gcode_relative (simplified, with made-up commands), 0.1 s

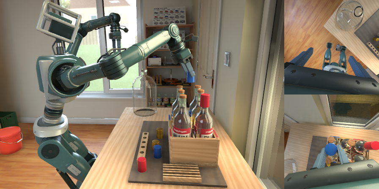R 568 -437 362, 47 -7 -88, -15 -99 0, 33. L 388 151 460, 0 0 -100, 0 -100 0, 110. Base. Camera 30 -1167 509, 36 89 -26, 92 -38 -3

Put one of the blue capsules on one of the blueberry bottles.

T1 G91 G1 X2.7 Y-0.7 Z-0.5 A0.0 B0.0 C0.0 S30.9
